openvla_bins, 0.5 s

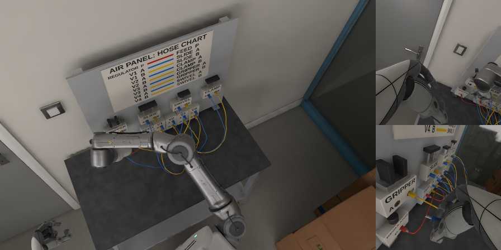R -314 126 1504, -22 26 94, 84 -44 32, 0, tips 18 41 122, 22 62 123, 7 49 68, -11 46 60. L -436 360 1109, 48 -25 84, 82 46 -33, 13, tips 16 -30 122, 18 -72 123, 7 -47 80, -11 -43 71. Base. Camera 1598, 2 -50 -87

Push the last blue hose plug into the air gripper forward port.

105 101 151 127 139 146 0 128 128 128 128 128 128 128 128 128 128 128 128 128 128 128 128 128 128 32 128 128 128 128 128 128 128 128 128 128 128 128 128 128 128
